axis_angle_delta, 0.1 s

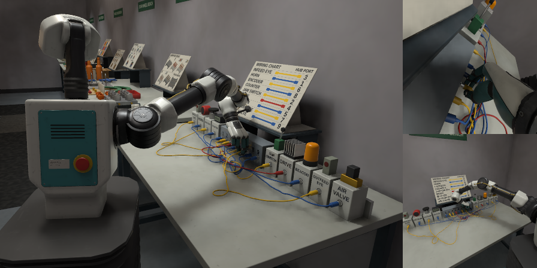R 434 -581 53, 1 -2 -100, -95 -31 0, 9, tips 14 34 124, 23 58 126, 6 58 125, -10 42 56, -22 42 51. Base. Camera -824 -241 522, 95 -12 -29, -12 -99 3

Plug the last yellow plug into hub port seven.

position: 0.3 -0.9 0.0; rotation: 0.78 0.33 -0.54 2.8; gripper: 0.0; thumb: 0.3 2.2 -0.9; index: -0.2 -1.1 -0.4; middle: -0.1 -1.0 -0.5; ring: 0.0 0.0 0.0; little: 0.1 0.0 0.0
base: 0.0 0.0 0.0
